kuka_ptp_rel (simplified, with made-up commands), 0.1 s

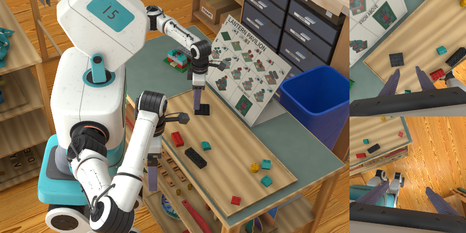R joints 134 67 -84 131 -45 111 -106, 240 -260 1063, 0 0 -100, 0 -100 0, 128. L joints 83 58 -80 115 88 -96 54, 410 254 853, 0 1 -100, -6 -100 -1, 55. Torso joints 281. Base. Camera 251 -1136 2146, 4 71 -70, 100 -2 3

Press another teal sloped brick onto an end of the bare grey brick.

R: PTP_REL {A1 -0.01, A2 -0.03, A3 -0.01, A4 -0.06, A5 -0.01, A6 0.02, A7 -0.02}
L: PTP_REL {A1 0.03, A2 -4.17, A3 -0.20, A4 -1.46, A5 -0.50, A6 0.00, A7 5.14}
